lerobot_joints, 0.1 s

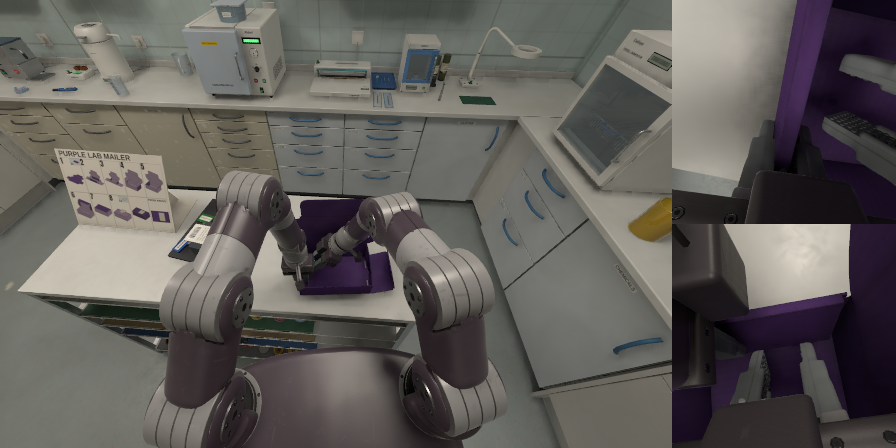R joints -12 40 49 64 70 40 -137, 473 39 55, 2 62 -78, 100 -3 0, 30. L joints -16 46 19 101 5 14 9, 422 80 40, 0 -2 -100, -4 -100 2, 19. Torso joints 845. Base. Camera 19 -5 816, 63 -4 -77, -7 -100 0
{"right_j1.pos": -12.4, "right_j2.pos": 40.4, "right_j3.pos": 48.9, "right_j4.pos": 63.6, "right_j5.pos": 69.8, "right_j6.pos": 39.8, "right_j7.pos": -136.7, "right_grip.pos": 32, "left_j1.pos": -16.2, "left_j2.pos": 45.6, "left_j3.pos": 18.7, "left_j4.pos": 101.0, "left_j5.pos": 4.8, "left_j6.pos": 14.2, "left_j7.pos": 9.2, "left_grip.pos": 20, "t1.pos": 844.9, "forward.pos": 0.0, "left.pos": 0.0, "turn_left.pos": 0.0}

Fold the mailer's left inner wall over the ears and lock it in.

{"right_j1.pos": -13.0, "right_j2.pos": 45.5, "right_j3.pos": 51.5, "right_j4.pos": 57.6, "right_j5.pos": 77.1, "right_j6.pos": 41.3, "right_j7.pos": -142.9, "right_grip.pos": 32, "left_j1.pos": -17.0, "left_j2.pos": 45.9, "left_j3.pos": 18.4, "left_j4.pos": 101.1, "left_j5.pos": -1.8, "left_j6.pos": 14.2, "left_j7.pos": 16.3, "left_grip.pos": 0, "t1.pos": 844.9, "forward.pos": 0.0, "left.pos": 0.0, "turn_left.pos": 0.0}
